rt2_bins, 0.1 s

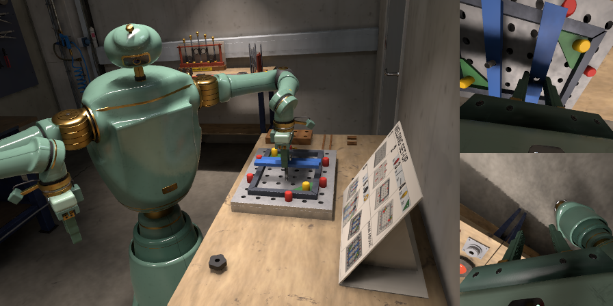R 366 -359 172, 1 0 -100, -100 1 -1, 50. L 403 331 112, -1 0 -100, 58 -81 -1, 30. Base. Camera 1194 -438 674, -75 51 -42, 60 79 -10

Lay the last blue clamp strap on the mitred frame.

0 128 128 128 128 128 128 140 129 128 126 128 128 128 209 128 128 128
